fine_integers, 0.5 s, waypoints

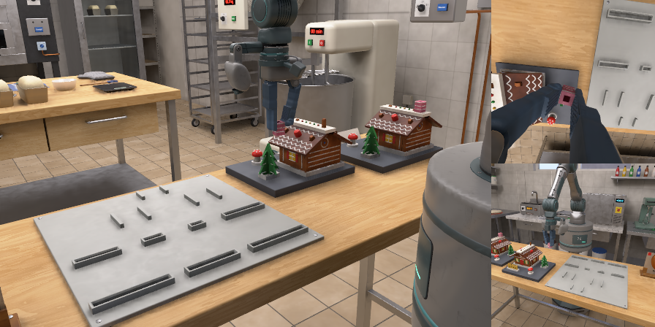R 498 -300 992, 1 1 -100, 70 72 1, 21. Base. Camera 186 632 1236, 36 -87 -33, -93 -37 -3
49844,-29979,99180,11825,29069,110,2081,0,0,0

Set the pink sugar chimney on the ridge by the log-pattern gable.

42915,-40864,101680,9422,29973,-10,1708,4,-12,0
